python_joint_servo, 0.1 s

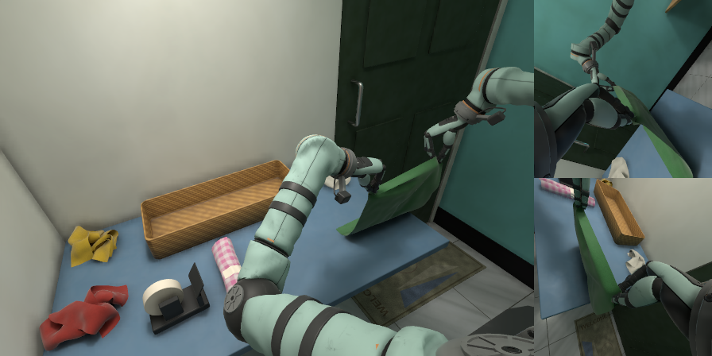R joints 67 80 -46 111 115 -76 34, 503 -238 968, -16 3 -99, 80 59 -11, 0, tips 13 33 105, 18 41 105, 3 36 104. L joints 62 35 -32 101 113 -79 -17, 487 -16 968, 12 -36 -93, 13 93 -34, 0, tips 12 -35 105, 19 -40 105, 5 -38 105. Torso joints 197. Base. Camera 98 397 1370, 77 -30 -56, -42 -91 -8
right.servo_j([1.170, 1.396, -0.803, 1.931, 2.003, -1.326, 0.594])
right.gripper.move(0.000)
right.move_thumb(0.013, 0.033, 0.105)
right.move_index(0.018, 0.041, 0.105)
right.move_middle(0.003, 0.036, 0.104)
left.servo_j([1.082, 0.611, -0.566, 1.770, 1.969, -1.371, -0.300])
left.gripper.move(0.000)
left.move_thumb(0.012, -0.035, 0.105)
left.move_index(0.019, -0.040, 0.105)
left.move_middle(0.005, -0.038, 0.105)
torso.move(0.197)
base.move(0.000, 0.000, 0.000)

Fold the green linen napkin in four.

right.servo_j([1.210, 1.364, -0.795, 1.870, 2.022, -1.350, 0.568])
right.move_thumb(0.015, 0.057, 0.095)
right.move_index(0.016, 0.026, 0.098)
right.move_middle(0.004, 0.032, 0.102)
left.servo_j([1.127, 0.621, -0.561, 1.744, 1.974, -1.383, -0.289])
left.move_thumb(0.015, -0.057, 0.095)
left.move_index(0.016, -0.027, 0.099)
left.move_middle(0.004, -0.031, 0.101)
